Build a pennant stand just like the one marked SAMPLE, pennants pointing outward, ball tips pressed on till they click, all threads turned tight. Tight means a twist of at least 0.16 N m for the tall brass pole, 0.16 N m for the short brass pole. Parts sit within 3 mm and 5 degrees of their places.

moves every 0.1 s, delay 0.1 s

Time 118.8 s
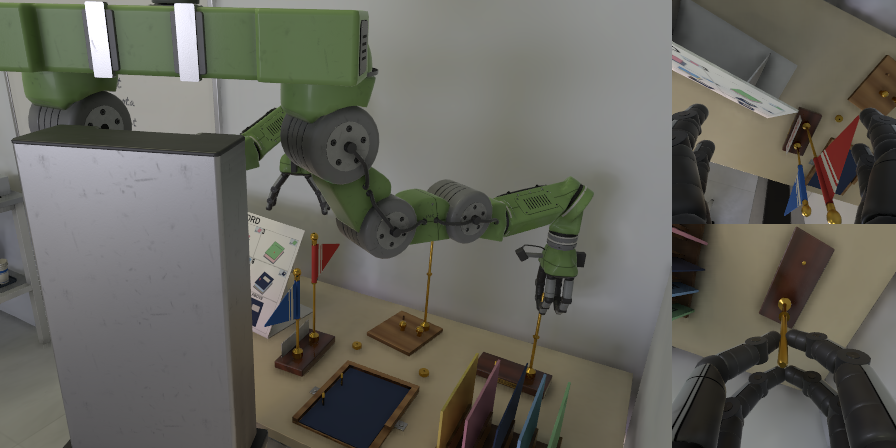C521 R621649516500600500517500599002t517491647i518509647m482506646r482495646e554580478 L477619591500600500599500483126t518574647i518426647m482426647r482574647e437570526

R497498496500520500500
R498498497500511500500
Ri499486494e500508500
R498499499i499485494
R498499499500500500500i499485494
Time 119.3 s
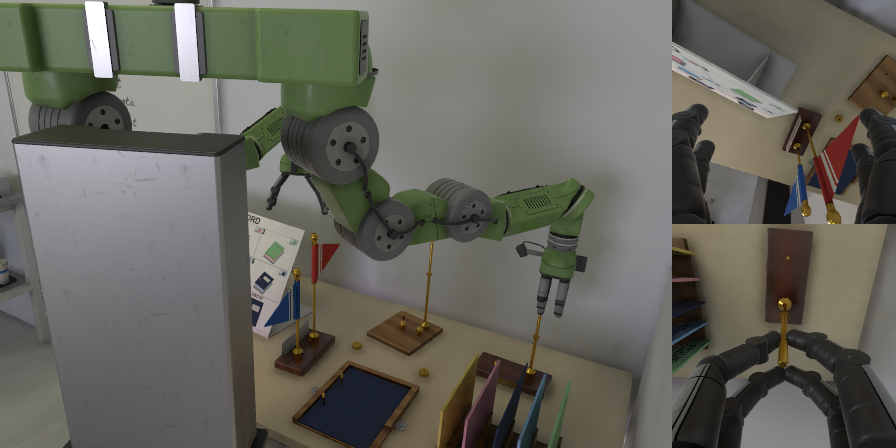C521 R621649514499600500547501588002t518491647i518509647m482506646r482495646e553579477 L477619591500600500599500483126t518574647i518426647m482426647r482574647e437570526

Ri499485494
R498499499500501500500i499485493
R498499498500506500500i499486493
R497499497500514500500i499486493
R496498496500522500500i498486494
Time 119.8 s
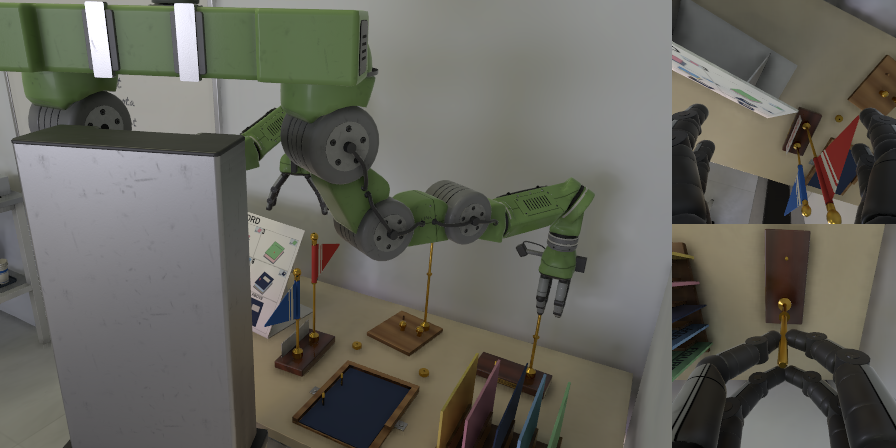C521 R621649514499600500552501585002t518491647i518509647m482506646r482495646e553580477 L477619591500600500599500483126t518574647i518426647m482426647r482574647e437570526

R495498495500529499500i498486494e497503498 Le501498501
R495499495500534499500i498486494e497503498
R494499495500536500500i498485494e497501498
R493499496500536500500i498486494
R493499497500536500500i498485494
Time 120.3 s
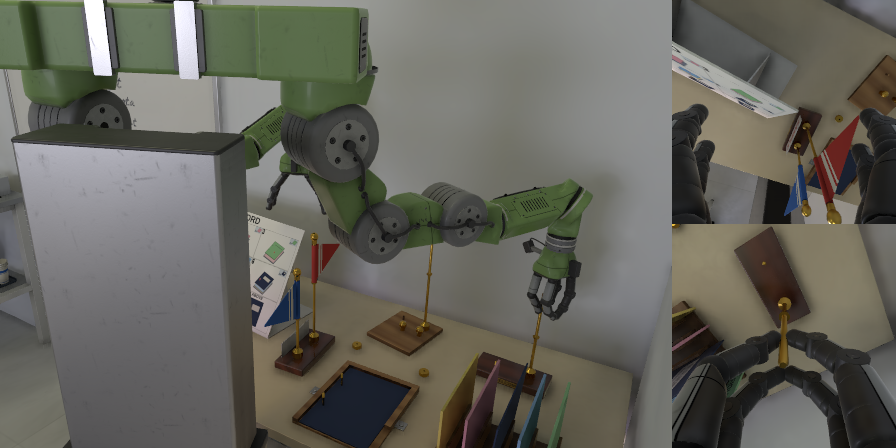C521 R619649512499600500589501545002t518491647i518509648m482506646r482495646e551580476 L477619591500600500599500483126t518574647i518426647m482426647r482574647e437570526

R493499498500536500500i498485494e496502499
R493498498500536500500i498485494e495504499
R492498499500537499500i498485493
R493499500500537500500i498485493
R493499501500536500500i498485493e497499501
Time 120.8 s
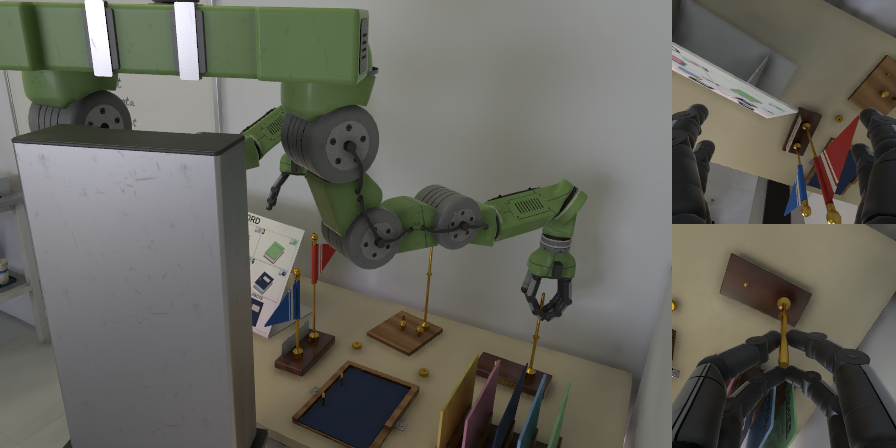C521 R616649512500600500598500482002t518491647i518509648m482506646r482495646e548581475 L477619591500600500599500483126t518574647i518426647m482426647r482574647e437570526

R493498501500536500500i498486493e497503501
R493499502500536499500i498486493e497502501
R494499503500536500500i498486493e498498502
R494498503501536500500i498486494e499499502
R495498504501537500500i498486494e499502503
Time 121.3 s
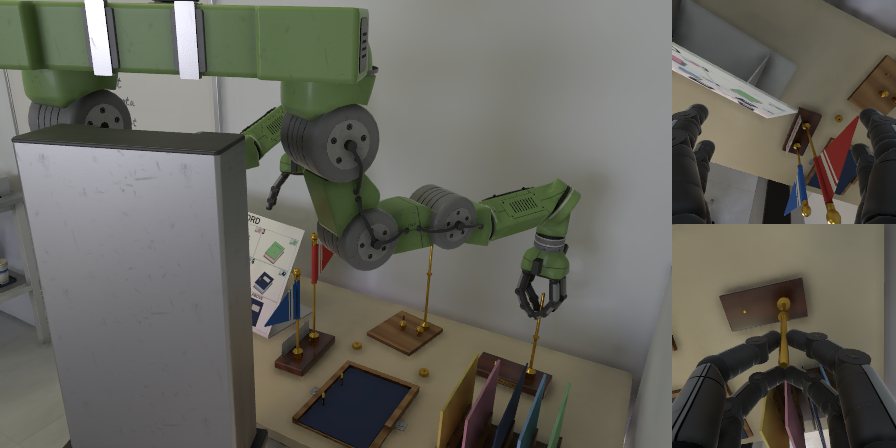C521 R613649513500600500567500426002t518491647i518509647m482506646r482495646e546581475 L477619591500600500599500483126t518574647i518426647m482426647r482574647e437570526

R496498504500535499500i498486494e500500504
R497498504500533500500i498486494e501497504
R497498503500526500500i498486494
R498498502500519500500i498486494
R498498500500510499500i498486494
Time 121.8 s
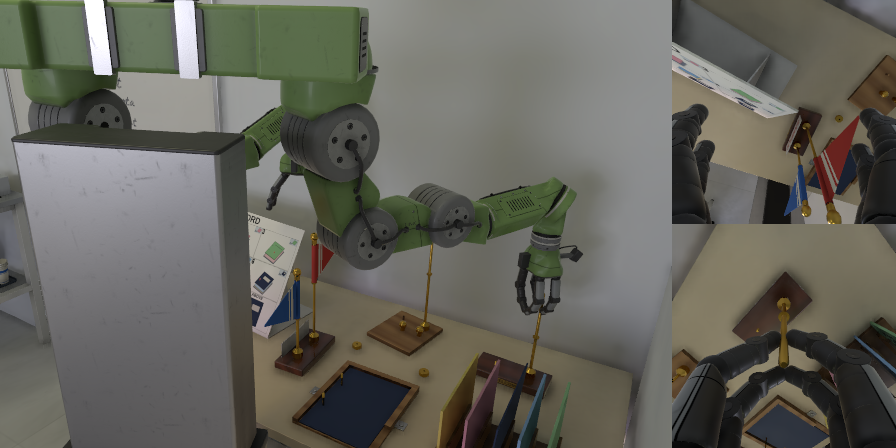C521 R612649516500600500518500402002t518491647i518509647m482506646r482495646e545581476 L477619591500600500599500483126t518574647i518426647m482426647r482574647e437570526

R498498499500504499500i498486494
Ri498486494
Ri498486494
Rt501508497i498489496m500493497r500507497
Rt500503499i499496499m500497499r500503499
R498498498500498501500t500499500i500501500m500501500r500499500
R499499497500490501500t500499500r500499500
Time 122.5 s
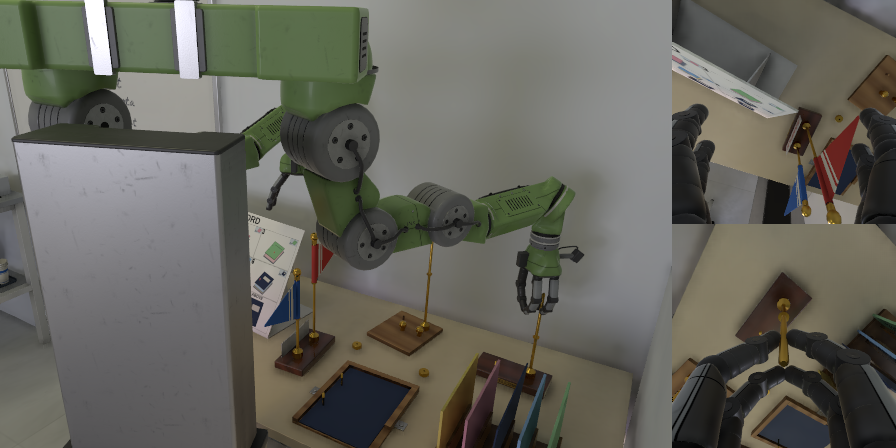C521 R612649516500600500513500401003t518491648i518510648m482507646r482494646e545580476 L477619591500600500599500483126t518574647i518426647m482426647r482574647e437570526

R499499496500479500500t500498500i500502500m500502500r500498500
R500499494500465500500t500498500i500502500m500502500r500498500
R502499493500454500500t500495499i500505499m500506500r500494500
R504499492500447500500t500495499i500505499m500507500r500493500
R505499493500444500500r500493500
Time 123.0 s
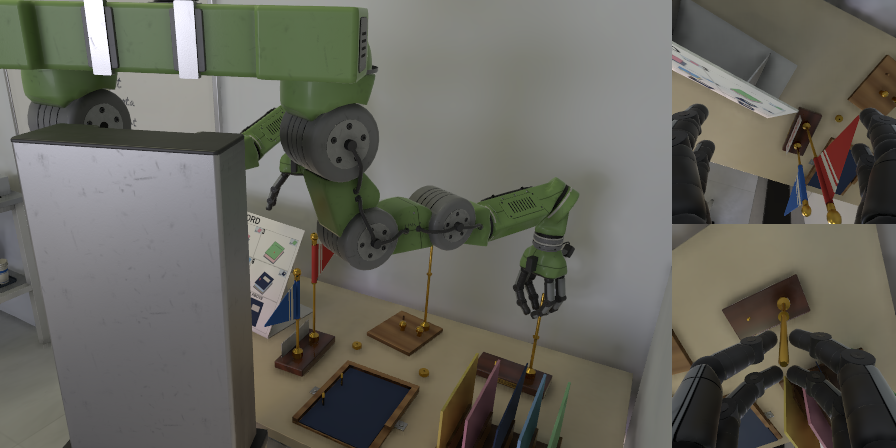C521 R613649514500600500563500423011t518486647i518513647m482511646r482490646e546582475 L477619591500600500599500483126t518574647i518426647m482426647r482574647e437570526

R506498495500443500500t501499500
R507499496500442500500
R507499498500442500500
R507499500500443500500
R507498502500443500500
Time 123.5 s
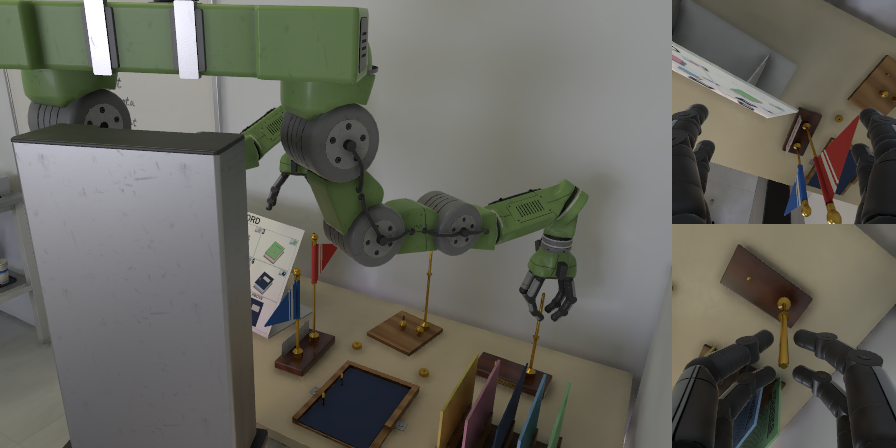C521 R617649512500600500599500514017t519484647i518516647m482515646r482484646e549584475 L477619591500600500599500483126t518574647i518426647m482426647r482574647e437570526

R506499503500442500500
R505498504500442500500
R504498506500443500500
R503498507500443500500
R500499508500442500500
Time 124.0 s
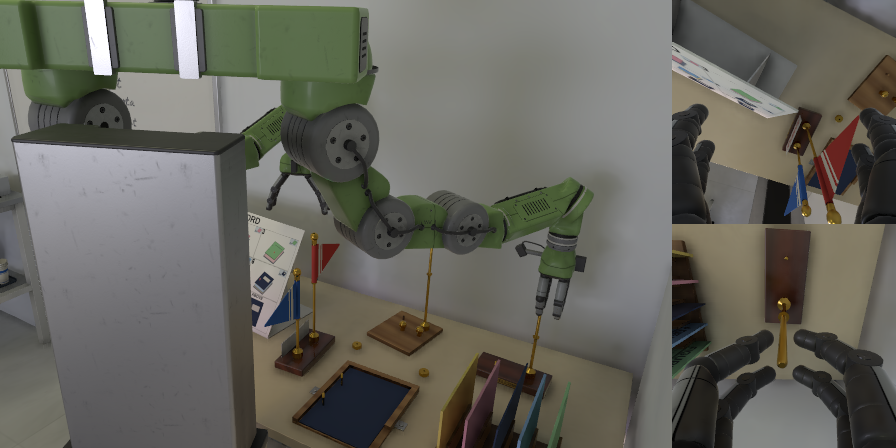C521 R621649515500600500539500592017t519484647i518517647m482515646r482484646e552585477 L477619591500600500599500483126t518574647i518426647m482426647r482574647e437570526

R498499508500442500500
R497498508500442500500
R496498507500443500500
R494499506500443501500
R492499505500443501500
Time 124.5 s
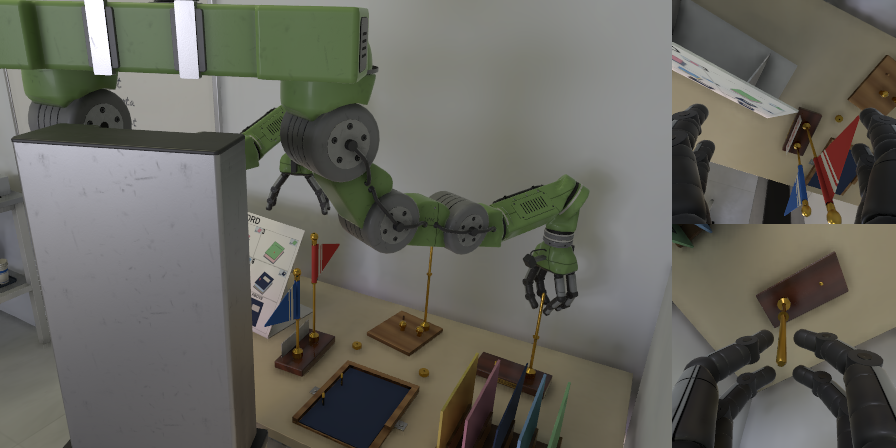C521 R620649519500600500441500581017t519484647i518517647m482515646r482484646e553586480 L477619591500600500599500483126t518574647i518426647m482426647r482574647e437570526

R491498504500442500500
R490499503501442500500
R489499501500443500500
R490498499500445500500
R490499497500449500500
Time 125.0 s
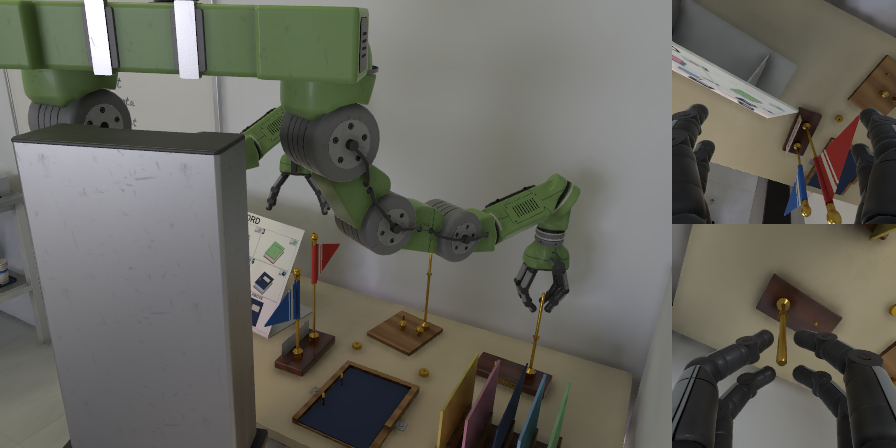C521 R616649521500600500400500492017t519484647i518517647m482515646r482484646e551590480 L477619591500600500599500483126t518574647i518426647m482426647r482574647e437570526

R492499496500458500500
R494499496500470500500
R497499498500484501500
R498499499500494501500
R499499499500499500500
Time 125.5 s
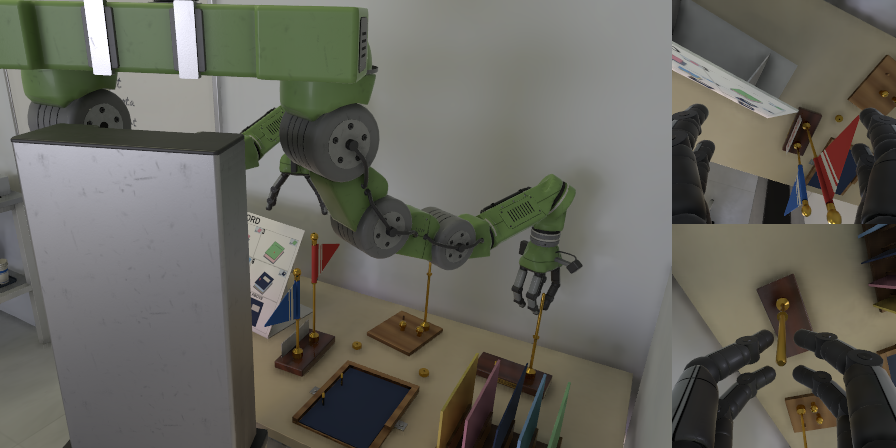C521 R614649520500600500420500440017t519484647i518517647m482515646r482484646e548593479 L477619591500600500599500483126t518574647i518426647m482426647r482574647e437570526

hold
Rt500504500i500496500m500498501r500502501
Rt500506500i500494500m500496501r500504501
R499499498t500506499m500496500r500505500
Rt500506500i500494500m500494500r500506500
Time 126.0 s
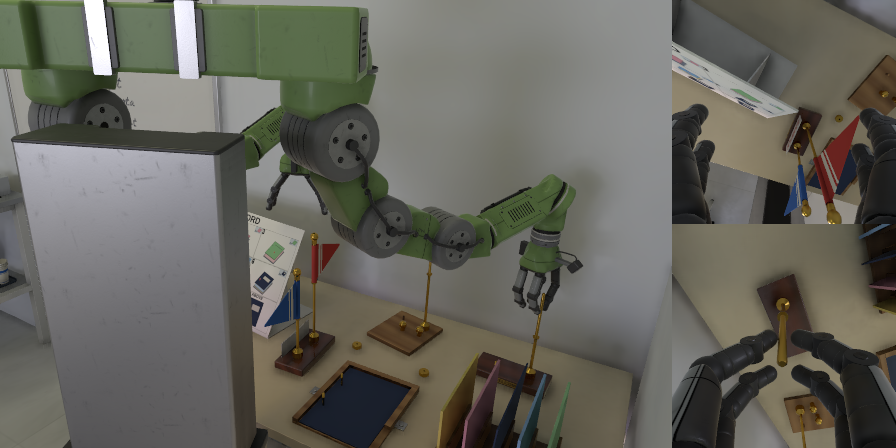C521 R614649520500600500420500440009t519488647i518513647m482513647r482486647e548593479 L477619591500600500599500483126t518574647i518426647m482426647r482574647e437570526

Rt500501500i500494500m500494500r500506500
Ri500494500m500495500r500506500
Rt500503499i500497499r500504499
Rt500507497i500493496m500495497r500505497
Rt500511496i500489494m500491495r500509495
Rt500511495i500487494m500489494r500510495
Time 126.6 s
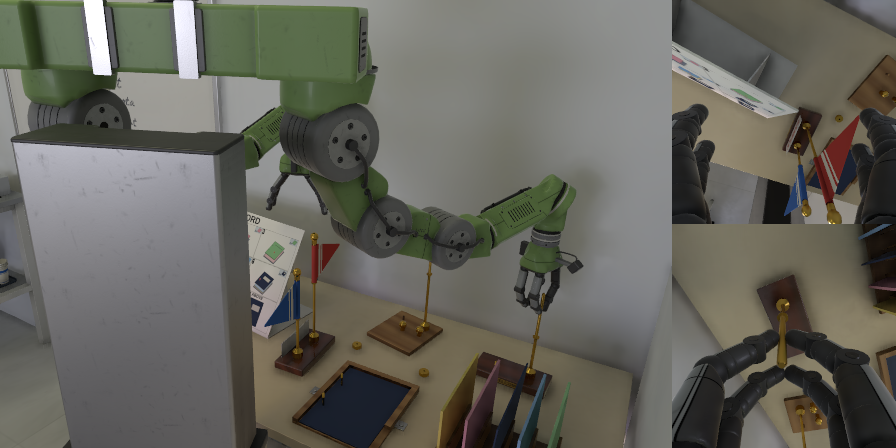C521 R614649520500600500420500440003t519490647i518509647m482507646r482494646e548593479 L477619591500600500599500483126t518574647i518426647m482426647r482574647e437570526

hold
Rm500491496
hold
R499498499500501500500
R499498500500507500500
R500498501500515500500
R502498501500524499500
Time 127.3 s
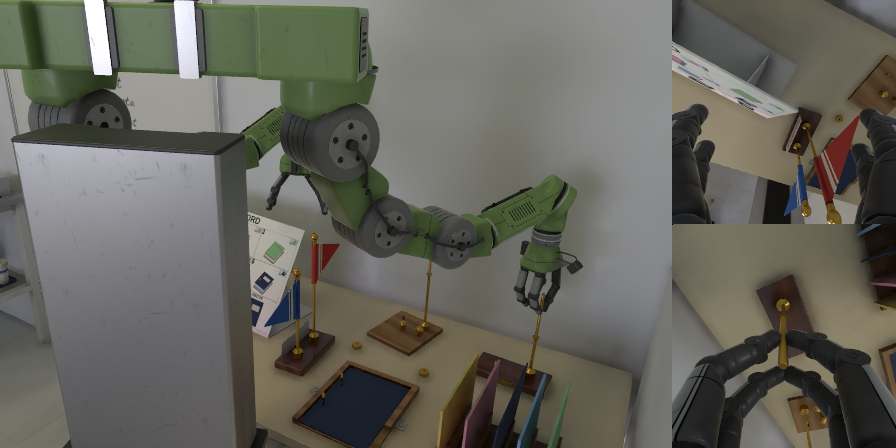C521 R614649520500600500416500445002t519491647i518509647m482506645r482494646e549593479 L477619591500600500599500483126t518574647i518426647m482426647r482574647e437570526

R503499501500531499500
R504498501500536500500
R504498500501538500500
R504498499501538499500
R504498498500539499500
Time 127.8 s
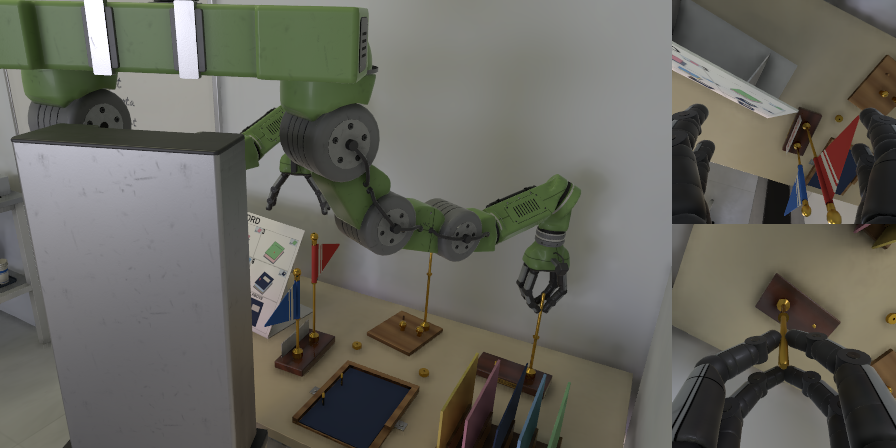C521 R617649521500600500400500501002t518491647i518509647m482506645r482494646e551589480 L477619591500600500599500483126t518574647i518426647m482426647r482574647e437570526

R504498498500539500500
R504498497500539500500
R504498496500539499500
R503498495500539499500
R503498495501539499500
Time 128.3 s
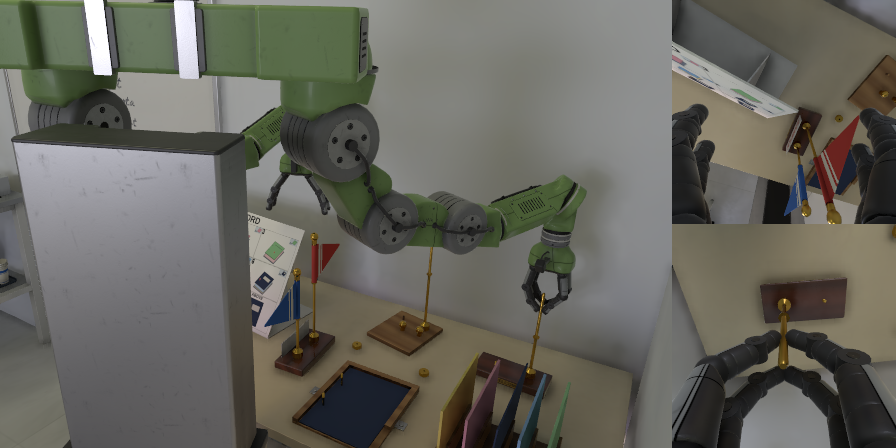C521 R620649520500600500424500565002t518491647i518509647m482506645r482494646e553586480 L477619591500600500599500483126t518574647i518426647m482426647r482574647e437570526

R502498494501538500500
R501498494500538500500
R501498493500539500500
R500499493500539500500
R499498493500539499500
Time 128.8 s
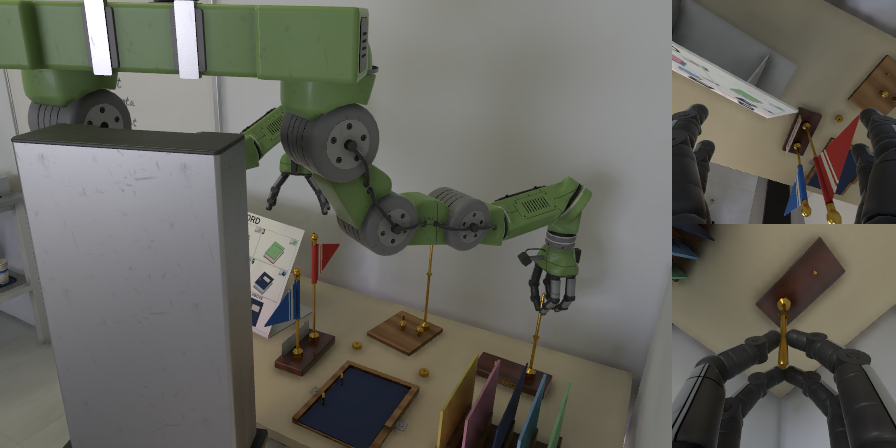C521 R621649517500600500484500599002t518491647i518509647m482506645r482494646e553584479 L477619591500600500599500483126t518574647i518426647m482426647r482574647e437570526

R497498493500537499500
R497498494500535500500
R497499495500528500500
R497498496500520500500
R497498497500511500500
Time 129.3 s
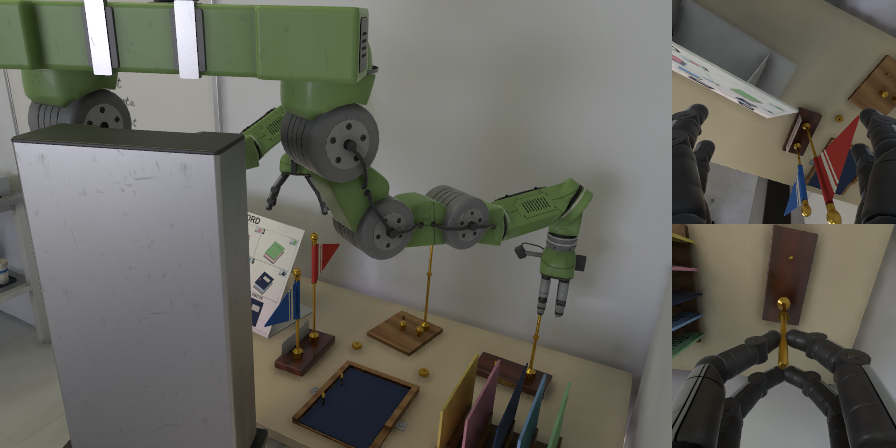C521 R621649515501600500541500591002t518491647i518509647m482506645r482494646e552582477 L477619591500600500599500483126t518574647i518426647m482426647r482574647e437570526

hold
hold
R498499498501506500500
R498499497501514500500
R497498496500523500500
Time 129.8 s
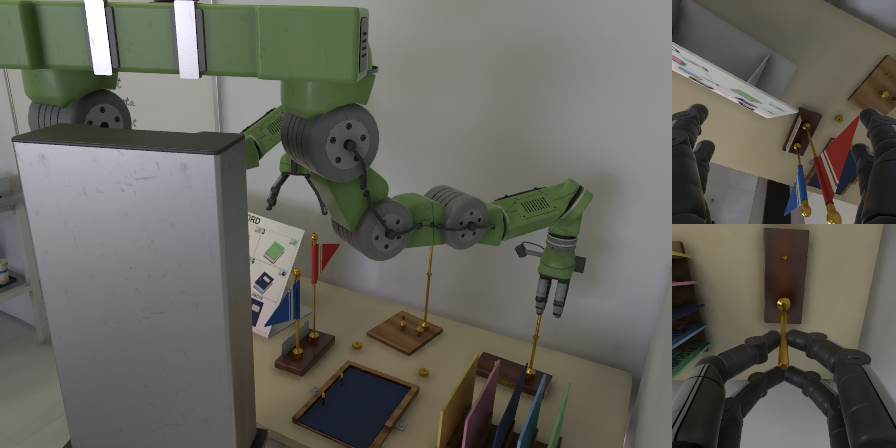C521 R620650514501600500552499585002t518491647i518509647m482506645r482494646e552582477 L477619591500600500599500483126t518574647i518426647m482426647r482574647e437570526

R496498495500529500500i499486494
R495499495500533500500
R494498495500535499500
R493498496500537499500
R493498497500537500500
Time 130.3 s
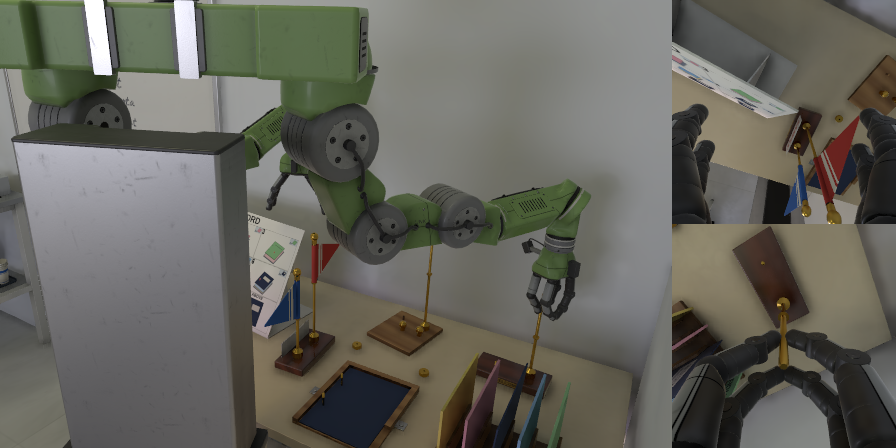C521 R619649513501600500589499545002t518491647i518509647m482506645r482494646e550581476 L477619591500600500599500483126t518574647i518426647m482426647r482574647e437570526

R493498497500536500500t500509497i499486494
R493499498500536500500i499486494e497505500 Le501498502
R493499499501536500500i499486494e497506500
R493499499501536500500t501509496i499487494e498502500
R493499500500536500500i499486494e498497501
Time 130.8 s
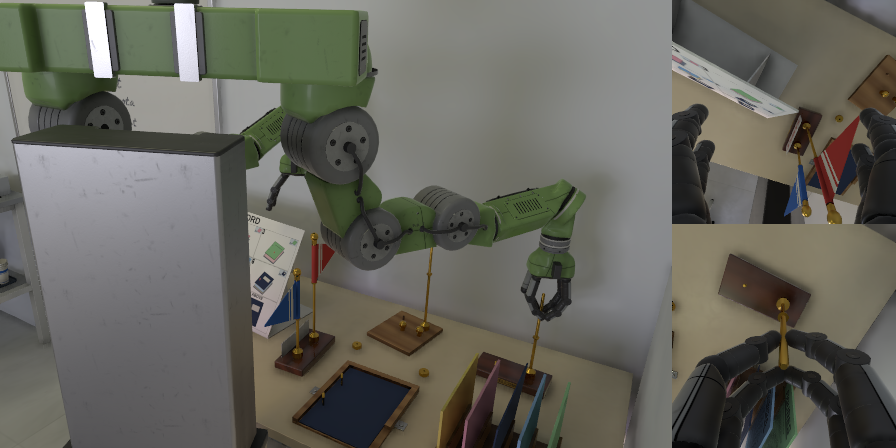C521 R616649512501600500598499482002t518491647i518509647m482506645r482494646e548582475 L477619591500600500599500483126t518574647i518426647m482426647r482574647e437570525

R493499501500537500500i498486494e498501502
R493499502500537500500i498486494e498502502
R494499502500536500500i498486494e499501502
R495498503500536500500i498486494
R495499503500536500500i498486494e500500503
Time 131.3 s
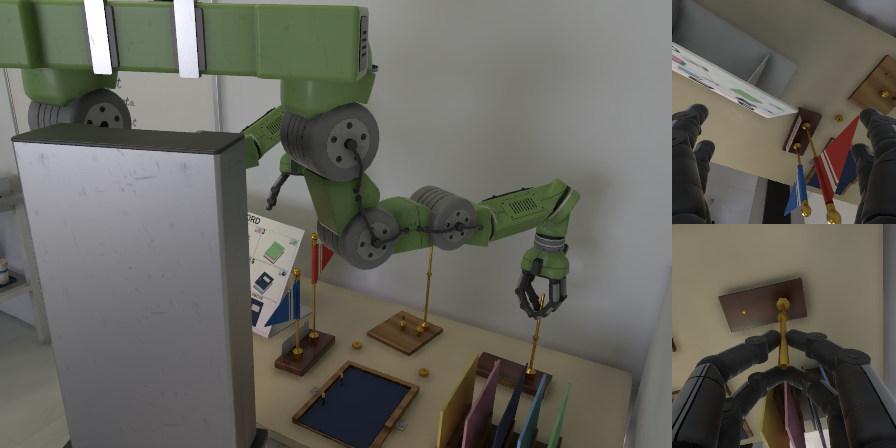C521 R613649513500600500567500426002t518491647i518509647m482506645r482494646e546582475 L477619591500600500599500483126t518574647i518426647m482426647r482574647e437569525

R496499504500535500500i498486494e500500503
R497498504500533500500i498487494e501498503
R497498503500526500500i498487494
R497499502500519499500i498486494
R498499500500511499500i498486494
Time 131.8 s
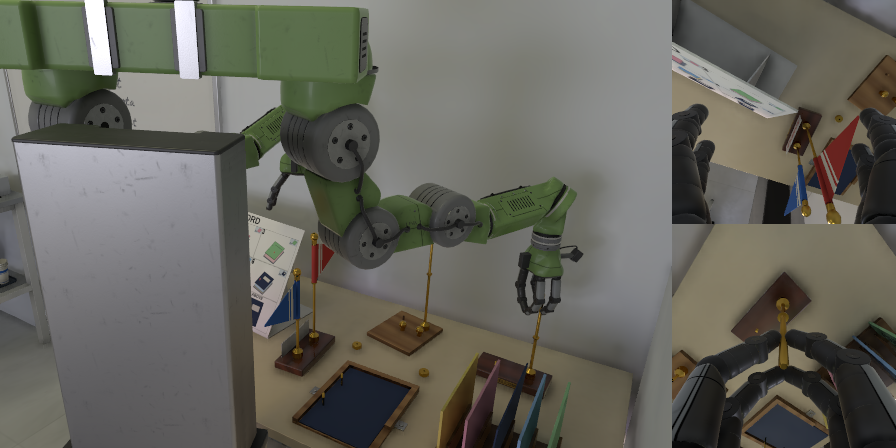C521 R612649516500600500518500402002t518491647i518509647m482506645r482494646e546581476 L477619591500600500599500483126t518574647i518426647m482426647r482574647e437569525

R498498499i498486494
Ri498487494
Ri498487494
Rt500507497i499490495m500493497r500507497
Rt500502499i499496499m500498499r500502499
R497498499501498500500t500499500i500501500m500501500r500499500
R497498497501489500500t500499500i500501500m500501500r500499500
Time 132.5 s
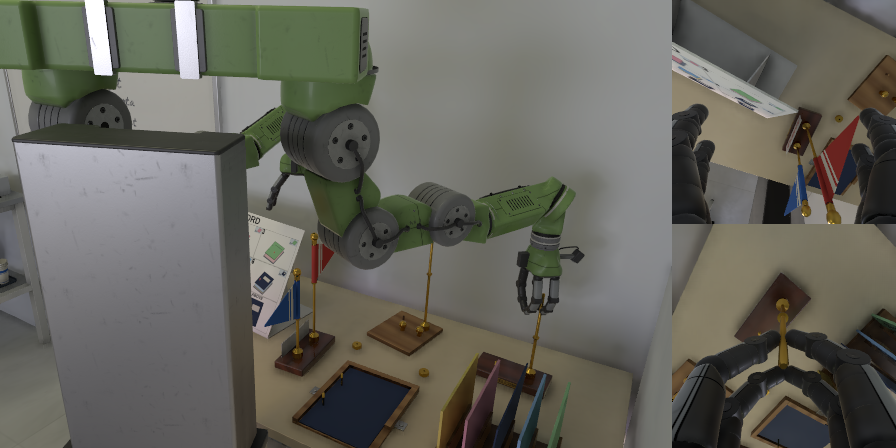C521 R612649516500600500512500401003t518490647i518509647m482506646r482494646e546580476 L477619591500600500599500483126t518574647i518426647m482426647r482574647e437569525

R498499496500479500500t500498500i500502500m500502500r500498500
R500499494500465500500t500498500i500502500m500502500r500498500
R502499493500454500500t500495499i500506499m500506500r500494500
R504499492500447500500m500507500r500493500
R505499493500444500500
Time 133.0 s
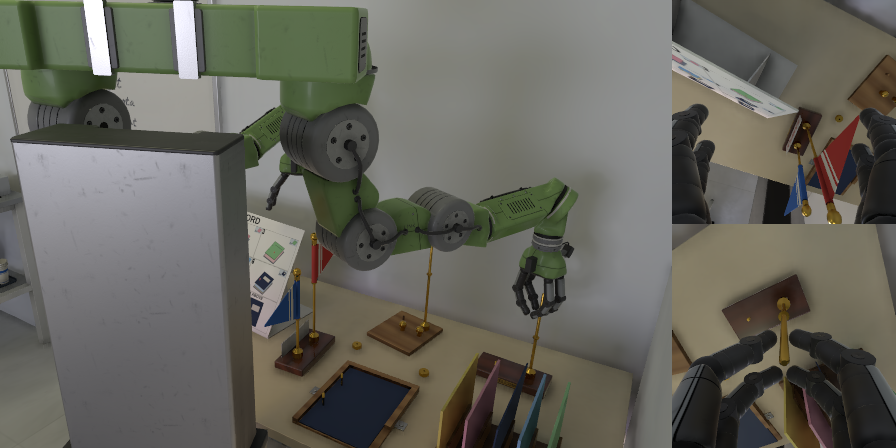C521 R613649514500600500563500423012t518486647i518514647m482511646r482489646e545582475 L477619591500600500599500483126t518574647i518426647m482426647r482574647e437569525

R507499495500443500500m500504501r500496501
R507499496500442500500
R507499498500442500500
R507498500500442500500
R507498501500443500500
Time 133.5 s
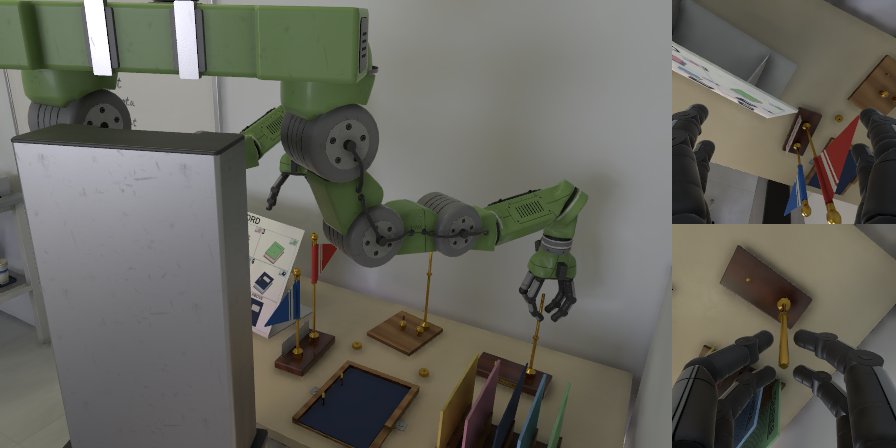C521 R617650512500600500599500514017t518484647i518517647m482516647r482484647e548585475 L477619591500600500599500483126t518574647i518426647m482426647r482574647e437569525

R506499503500443500500
R505499505500442500500
R504499506500442500500i500499500
R503498507500443500500
R501498508500443500500
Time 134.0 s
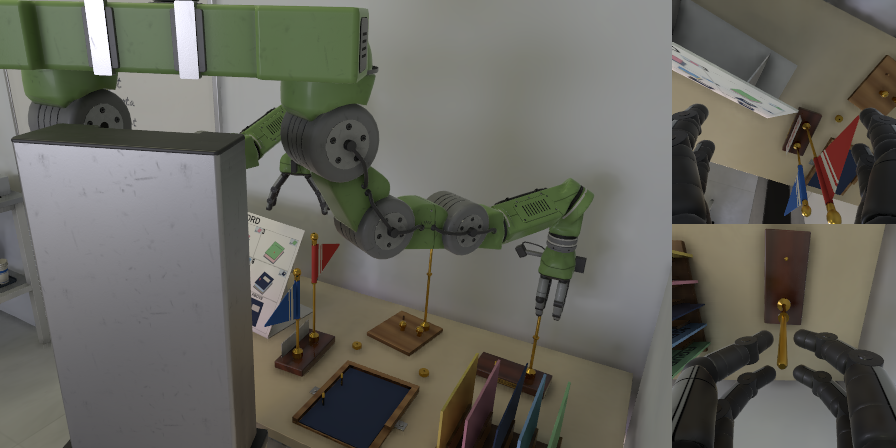C521 R621650515500600500539500592017t518484647i518516647m482516647r482484647e552585477 L477619591500600500599500483126t518574647i518426647m482426647r482574647e437569525

R499498508500442500500
R496499508500442500500
R494499507500442500500
R493499506501443500500
R493498505501443500500
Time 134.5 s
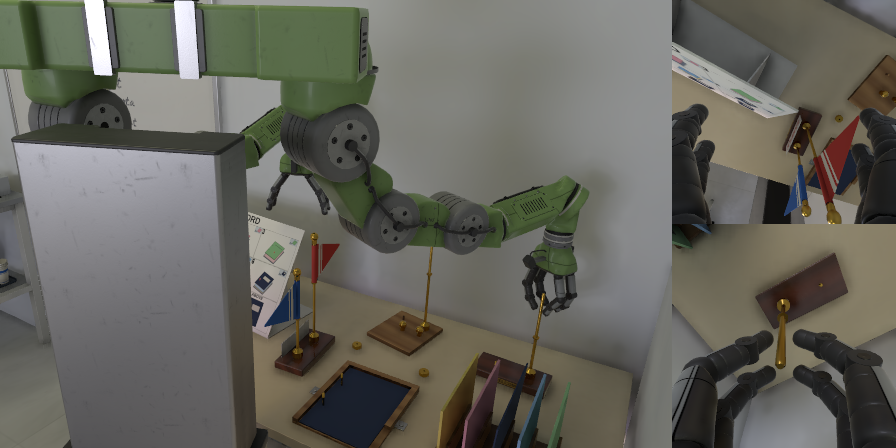C521 R620650519500600500441500581016t518484647i518516647m482516647r482484647e553586480 L477619591500600500599500483126t518574647i518426647m482426647r482574647e437569525

R491499504500443500500
R490499503500442500500
R489499501500442500500
R490498499500445500500
R491499497500449500500
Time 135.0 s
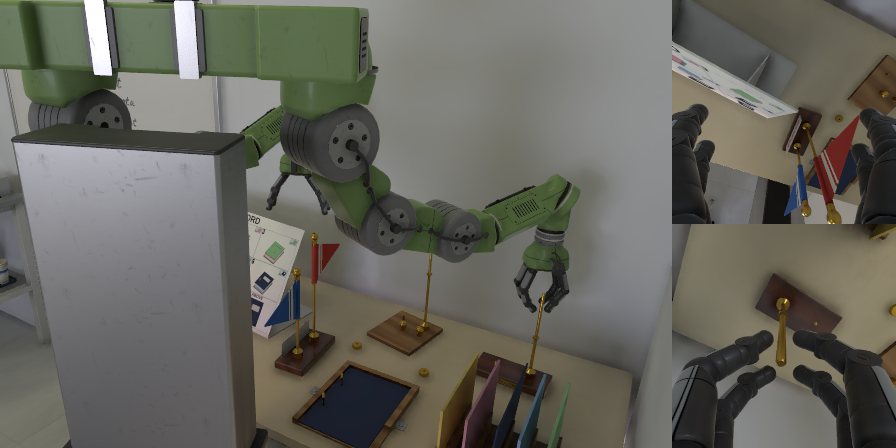C521 R616649521500600500400500491016t518484647i518516647m482516647r482484647e550590480 L477619591500600500599500483126t518574647i518426647m482426647r482574647e437569525

R493499496500459500500
R494499496500470500500
R496499498500483500500
hold
hold
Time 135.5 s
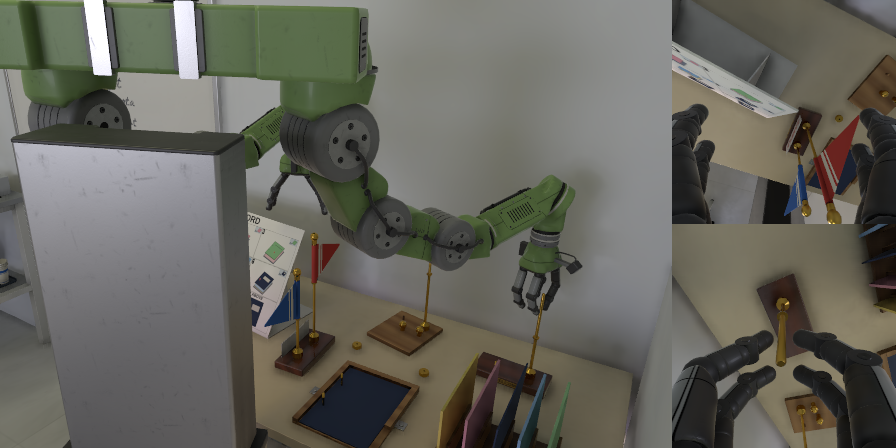C521 R614650520500600500420500440016t518484647i518516647m482516647r482484647e548594479 L477619591500600500599500483126t518574647i518426647m482426647r482574647e437569525

hold
Rt500505500i500495500m500495500r500505500
R500498498
Rt500505500i500495500m500495500r500506500
Rt500505500i500495500m500494500r500506500
R498499499t500505500i500495500m500495500r500506500
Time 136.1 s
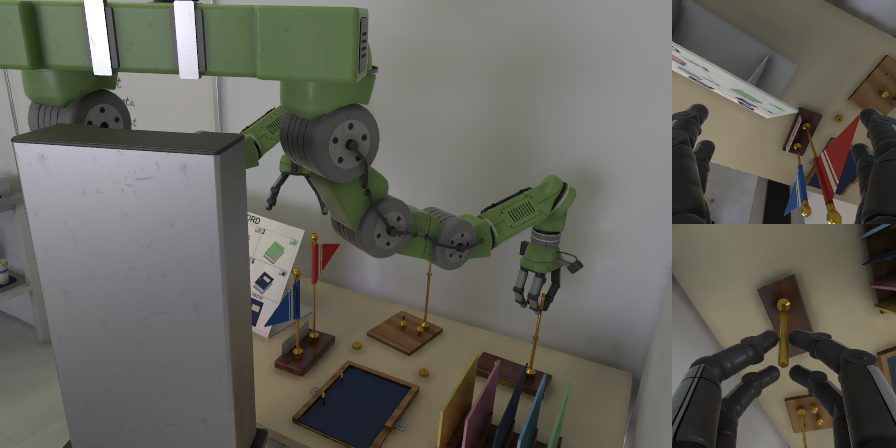C521 R614649520500600500420500440007t518488647i518511647m482512647r482489647e548593479 L477619591500600500599500483126t518574647i518426647m482426647r482574647e437569525

Rt500501500i500499500m500494500r500506500
Rt500503498i500496498m500497498r500503498
Rt500506497i500491496m500493496r500507496
Rt500509496i500487494m500489494r500511494
Rm500490495r500510495
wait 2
R499499500500506500500
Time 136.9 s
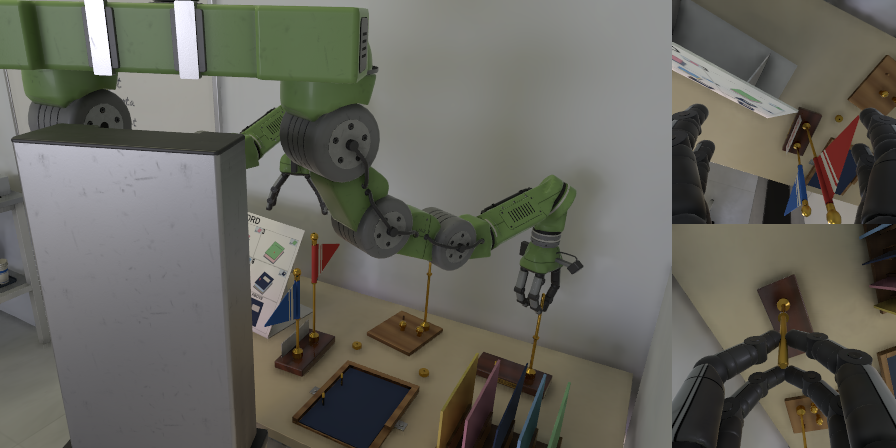C521 R614650520500600500420500440002t518491647i518509646m482506646r482495646e548593479 L477619591500600500599500483126t518574647i518426647m482426647r482574647e437569525

R500499501500513500500
R501499501500522500500
R502499501500528499500
R503499501500532499500
R504498500501534500500t500507497i500490496m500492497r500508497
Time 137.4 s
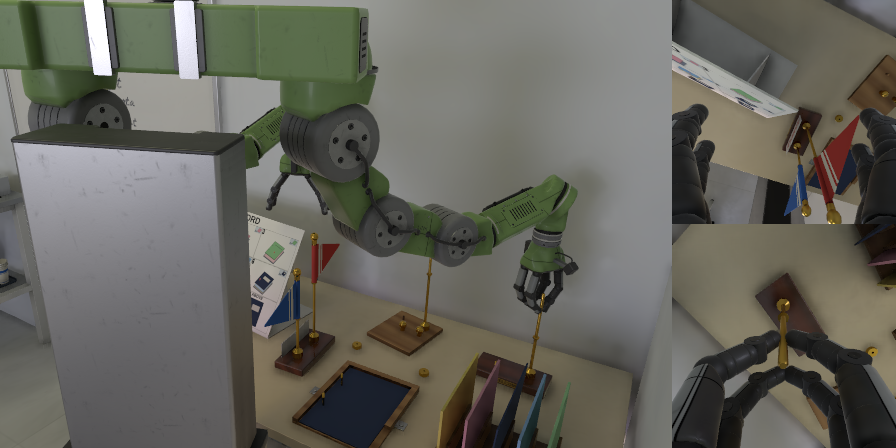C521 R615650521500600500406500465002t518491646i518509646m482506646r482495646e549592480 L477619591500600500599500483126t518574647i518426647m482426647r482574647e437569525

R504498500501535500500
R504499499500534500500r500508496
R504499498500534499500t501508497i500489496m500491496r500509496
R503498498500535499500i500488495r500510495
R503499497500535500500m500490495
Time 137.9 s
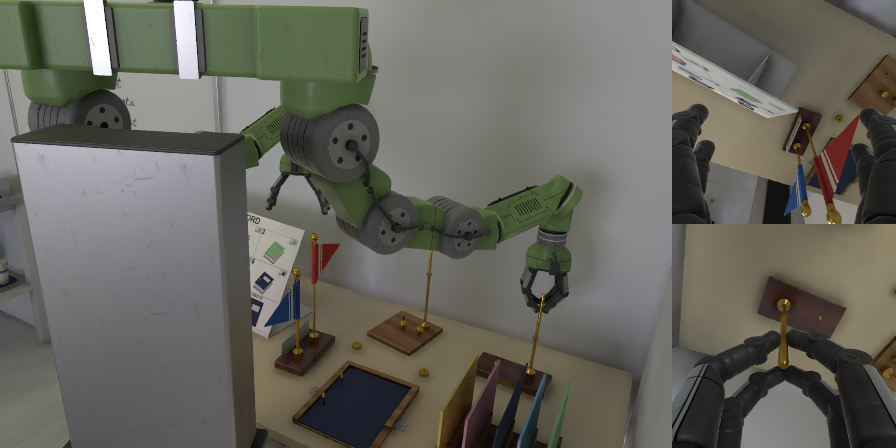C521 R618650521500600500403500525002t518491646i518509647m482506646r482495646e551588480 L477619591500600500599500483126t518574647i518426647m482426647r482574647e437569525

R503499497501534500500i500490496m500492496r500508496
R503498496500534499500m500491496
R502499495500535499500t500509496i500489495m500490496r500510496
R501499495500534500500
R501499495501531500500
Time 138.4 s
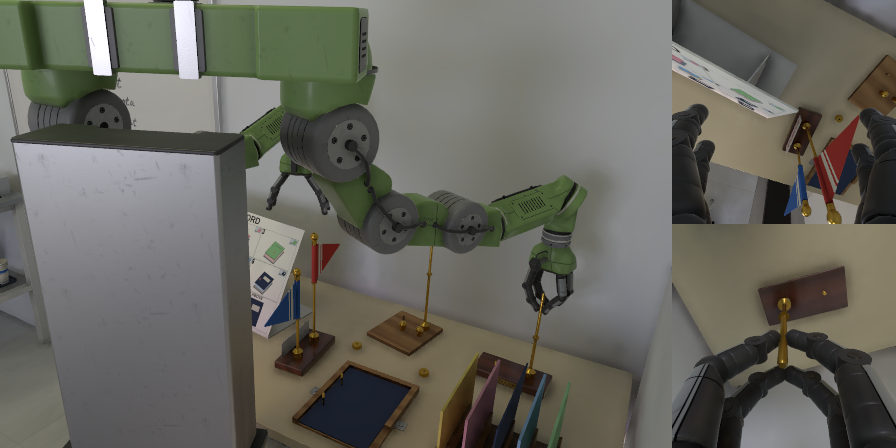C521 R620650519501600500436500577002t518491647i518509647m482506646r482494646e553585480 L477619591500600500599500483126t518574647i518426647m482426647r482574647e437569525

R500499495500525500500r500510495
R499498496500518500500
R499499498500510500500
Re500513500
Rt501507497i499490496m500492496r500508496e500513500
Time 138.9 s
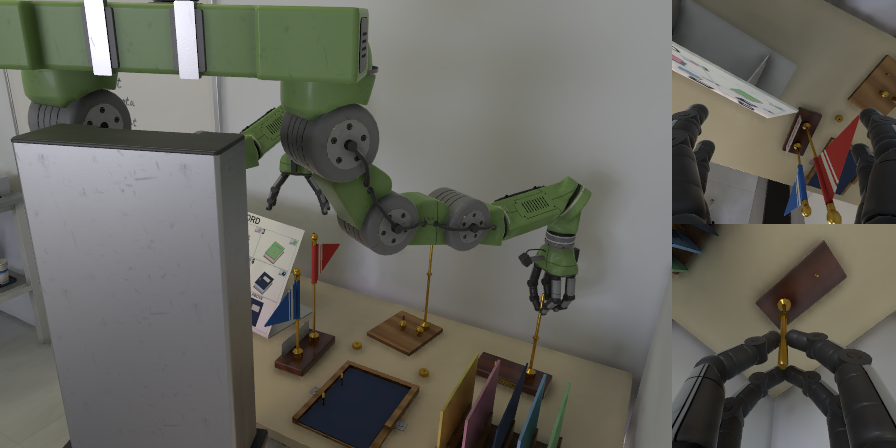C521 R621650518500600500471500596002t518491647i518509647m482506646r482495646e553584479 L477619591500600500599500483126t518574647i518426647m482426647r482574647e437569525

Rt501508496i499489495m500491495r500509495e500511500
Rt501506497i499493497m500494497r500505497e500509500
Rt500504498i499495498m500497498r500503498
Ri499495498m500497499r500503499
R498498499500501500500i499495498
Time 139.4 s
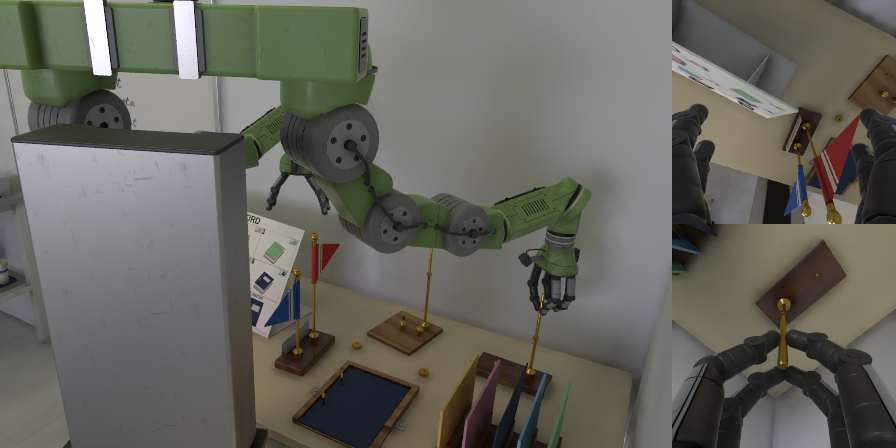C521 R621650518500600500471500596003t518490647i518509647m482506646r482494646e553587479 L477619591500600500599500483126t518574647i518426647m482426647r482574647e437569525

R499498498500506500500i499495498
R499499497500512499500i499495498
R499499496500521499500
R499499494500528500500
R498499494501531500500e501499498
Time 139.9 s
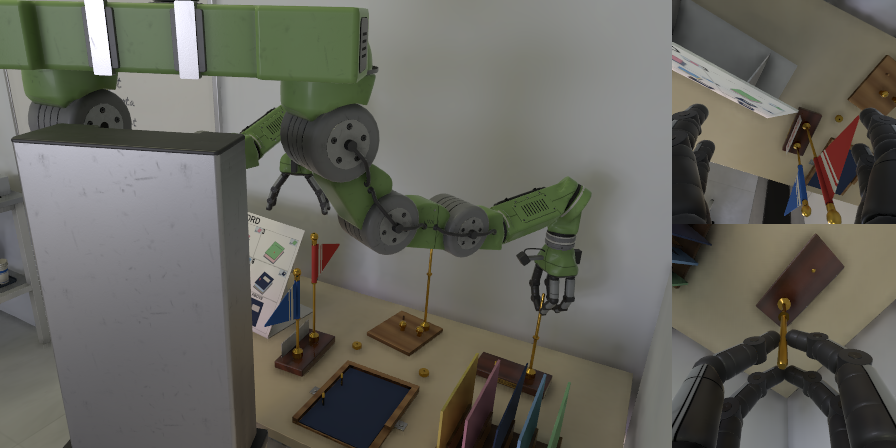C521 R621650517501600500487500599003t518490647i518509647m482507646r482494646e553587479 L477619591500600500599500483126t518574647i518426647m482426647r482574647e437569525

R498498494501532500500e499502498
R497498494500532500500t501506498i499493497m500495498r500505498
R497499494500532500500i499492497m500494498r500506498
R496499495500532500500t501507497i499491496m500493497r500507497
R495499495500531500500t500507497i499490496m500492496r500508496
